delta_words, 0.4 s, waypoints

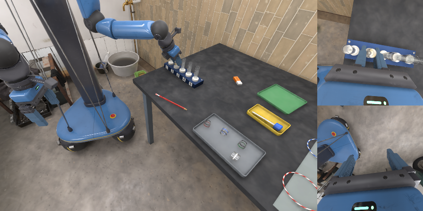R -398 399 343, 1 100 -1, 10 -1 -100, 94. L 101 422 722, 43 84 32, 60 0 -80, 25. Base. Camera 484, 0 73 68, 100 0 0

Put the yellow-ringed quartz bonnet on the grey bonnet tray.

R left 1 tipaway 0 L right 1 up 74 near 7 cw 1 close 3 B500500500
